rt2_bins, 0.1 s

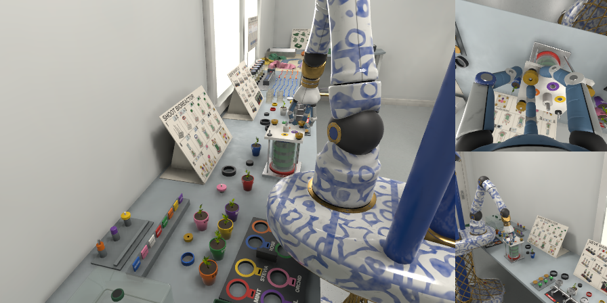R 244 -369 201, 9 -11 -99, 13 99 -10, 35, tips 0 -26 147, 22 12 146, -22 12 147. Base. Camera 60 607 602, 40 -78 -48, -89 -45 -2

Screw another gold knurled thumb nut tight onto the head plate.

0 128 128 128 132 130 128 190 128 128 128 128 128 128 128 128 128 128 128 128
